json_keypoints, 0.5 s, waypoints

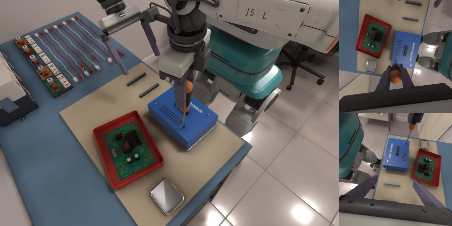R 351 -170 172, 0 50 -87, 100 0 0, 127. L 393 84 227, 1 0 -100, -95 -31 -1, 29. Base. Camera 615 302 614, -35 -45 -82, -74 67 -5
{"right": {"points": [350.7, -230.2, 276.3, 277.1, -170.0, 172.4, 424.4, -170.1, 172.5]}, "left": {"points": [391.4, 84.2, 347.3, 369.5, 76.7, 227.1, 415.9, 91.7, 227.6]}, "base": [0.0, 0.0, 0.000]}

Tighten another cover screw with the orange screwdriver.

{"right": {"points": [351.2, -230.2, 275.9, 277.4, -170.1, 172.1, 424.8, -170.1, 171.9]}, "left": {"points": [393.3, 85.5, 342.3, 386.5, 91.8, 222.3, 400.5, 77.4, 222.4]}, "base": [0.1, 0.1, 0.000]}
